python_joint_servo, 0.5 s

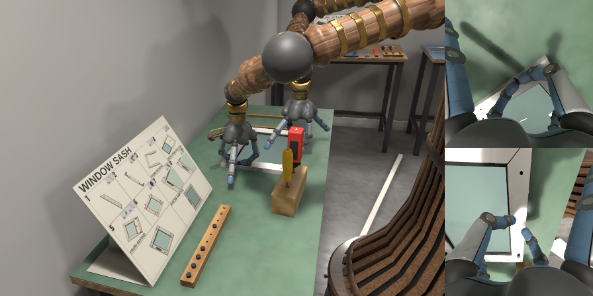R joints 34 78 -122 121 62 -70 -34, 460 -68 50, 0 0 -100, -64 77 0, 24, tips 0 -22 179, 146 0 158, 0 22 179, -146 0 157. L joints 28 77 -115 89 76 -65 -114, 668 89 20, 0 0 -100, 100 -2 0, 7, tips 0 13 163, 143 0 160, 0 -14 163, -146 0 158. Torso joints 466. Base. Camera 442 1147 653, 23 -86 -46, -97 -23 -6
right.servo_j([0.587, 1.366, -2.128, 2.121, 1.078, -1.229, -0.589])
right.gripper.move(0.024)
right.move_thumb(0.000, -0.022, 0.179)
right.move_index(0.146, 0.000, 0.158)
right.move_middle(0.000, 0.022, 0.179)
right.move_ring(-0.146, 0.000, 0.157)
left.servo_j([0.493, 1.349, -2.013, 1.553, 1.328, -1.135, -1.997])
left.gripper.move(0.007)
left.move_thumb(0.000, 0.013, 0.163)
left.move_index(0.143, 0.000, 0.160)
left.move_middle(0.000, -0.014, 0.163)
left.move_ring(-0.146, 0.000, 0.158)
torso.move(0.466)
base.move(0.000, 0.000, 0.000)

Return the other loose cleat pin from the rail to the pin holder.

right.servo_j([0.587, 1.365, -2.129, 2.121, 1.076, -1.228, -0.588])
right.move_index(0.145, 0.000, 0.157)
left.servo_j([0.494, 1.368, -2.016, 1.570, 1.342, -1.135, -1.988])
left.gripper.move(0.000)
left.move_thumb(0.000, 0.010, 0.160)
left.move_index(0.134, 0.000, 0.167)
left.move_middle(0.000, -0.009, 0.159)
left.move_ring(-0.133, 0.000, 0.168)
